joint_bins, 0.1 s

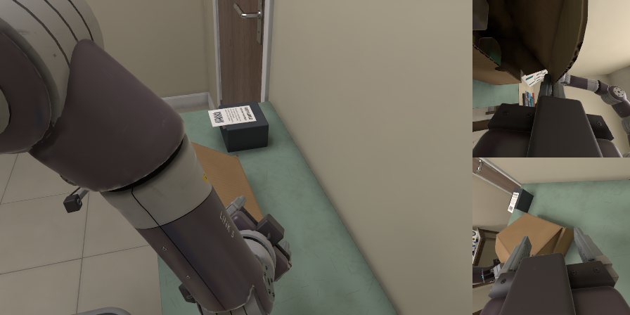R joints 16 57 35 67 -96 -55 64, 541 -139 144, 35 75 -57, 55 -65 -52, 88. L joints -19 70 71 56 -27 -116 72, 390 -18 148, 72 -67 18, -26 -1 97, 6. Torso joints 844. Base. Camera 425 -485 596, 17 75 -64, 97 -23 -1

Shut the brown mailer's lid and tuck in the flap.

122 145 113 114 112 118 150 240 131 137 130 108 124 128 122 0 128 128 128 128
